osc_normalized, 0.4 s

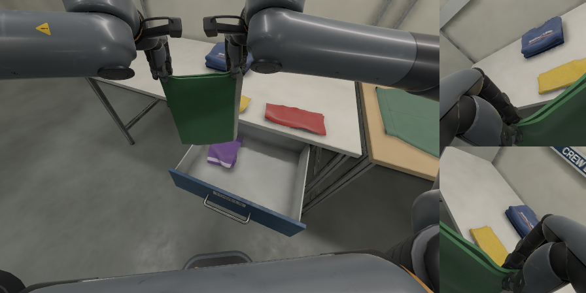R 542 -76 1145, 15 3 -99, 98 8 16, 0, tips 14 36 123, 24 50 125, 6 55 126, -13 48 121. L 544 96 1141, 14 -3 -99, -99 4 -14, 0, tips 14 -37 123, 24 -50 125, 6 -50 126, -13 -48 121. Base. Head -5 52. Camera 126 -7 1364, 61 -5 -79, -9 -100 0

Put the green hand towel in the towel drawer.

[0.000, 0.000, 0.000, 0.000, 0.000, 0.000, 1.00, 0.000, 0.000, 0.000, 0.000, 0.000, 0.000, 0.000, 0.000, 0.000, 0.000, 0.000, 0.000, 0.000, 0.000, 0.000, 0.000, 0.000, 0.000, 1.00, 0.000, 0.000, 0.000, 0.000, 0.000, 0.000, 0.000, 0.000, 0.000, 0.000, 0.000, 0.000, 0.021, -0.002, -0.361, 0.000, 0.000]
